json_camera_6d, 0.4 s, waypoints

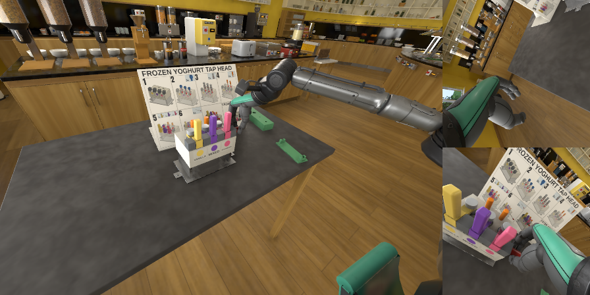R 51 -65 567, -10 80 59, -56 -54 63, 12, tips 14 32 124, 23 58 125, 5 58 125, -10 43 56, -22 42 50. L -485 117 151, -33 76 57, 11 63 -77, 38, tips 15 -20 124, 24 -73 125, 6 -73 126, -10 -40 66, -21 -39 59. Base. Head -26 30. Camera 433, 7 -79 -61
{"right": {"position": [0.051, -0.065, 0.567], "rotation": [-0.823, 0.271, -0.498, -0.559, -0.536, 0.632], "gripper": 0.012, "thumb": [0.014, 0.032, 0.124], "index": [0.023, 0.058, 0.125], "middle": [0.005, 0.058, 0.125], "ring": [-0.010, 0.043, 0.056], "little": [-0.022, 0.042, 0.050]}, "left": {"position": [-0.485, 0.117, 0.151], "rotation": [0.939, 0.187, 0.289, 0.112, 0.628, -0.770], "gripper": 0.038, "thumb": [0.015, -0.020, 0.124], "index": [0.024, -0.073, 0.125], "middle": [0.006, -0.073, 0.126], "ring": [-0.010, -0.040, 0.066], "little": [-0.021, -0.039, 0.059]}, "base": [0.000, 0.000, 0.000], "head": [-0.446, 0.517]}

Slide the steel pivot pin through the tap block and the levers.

{"right": {"position": [0.050, -0.065, 0.566], "rotation": [-0.822, 0.271, -0.501, -0.561, -0.536, 0.631], "gripper": 0.015, "thumb": [0.014, 0.030, 0.124], "index": [0.023, 0.059, 0.125], "middle": [0.005, 0.060, 0.125], "ring": [-0.010, 0.042, 0.056], "little": [-0.021, 0.041, 0.051]}, "left": {"position": [-0.485, 0.117, 0.151], "rotation": [0.939, 0.186, 0.289, 0.112, 0.628, -0.770], "gripper": 0.038, "thumb": [0.015, -0.019, 0.124], "index": [0.024, -0.073, 0.125], "middle": [0.006, -0.073, 0.126], "ring": [-0.010, -0.041, 0.065], "little": [-0.021, -0.039, 0.059]}, "base": [0.000, 0.000, 0.000], "head": [-0.447, 0.518]}
